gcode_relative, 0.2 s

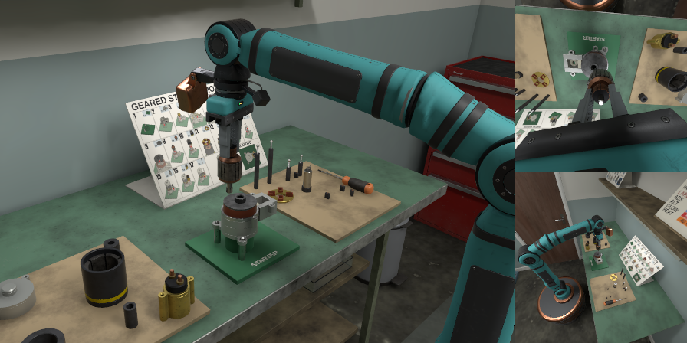R 590 29 261, 1 1 -100, -12 99 1, 27. Base. Camera 8 739 654, 52 -73 -44, -80 -59 4

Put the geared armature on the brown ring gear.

G91 G1 X-9.7 Y-10.5 Z-2.6 A-0.1 B0.0 C-0.7 S15.7
